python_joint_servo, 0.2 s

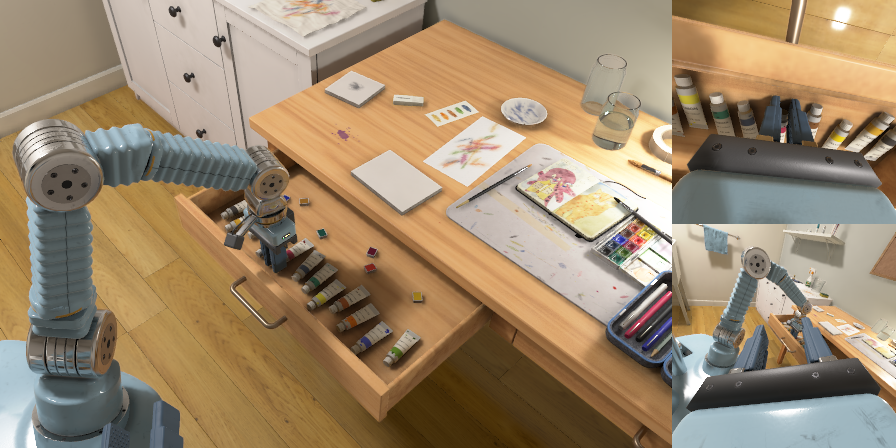R joints -23 19 -10 81 69 104 59, 401 3 1000, -48 88 -6, 78 45 44, 48. L joints 109 -12 57 114 -1 57 11, 298 496 658, 2 -1 -100, -88 48 -2, 14. Torso joints 252. Camera 666 -177 1548, -23 65 -72, 94 33 -1
right.servo_j([-0.395, 0.324, -0.178, 1.410, 1.209, 1.808, 1.025])
right.gripper.move(0.048)
left.servo_j([1.895, -0.213, 1.003, 1.991, -0.022, 0.987, 0.195])
left.gripper.move(0.014)
torso.move(0.252)

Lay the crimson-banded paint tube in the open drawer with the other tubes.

left.servo_j([1.896, -0.212, 1.004, 1.989, -0.023, 0.989, 0.196])
left.gripper.move(0.026)
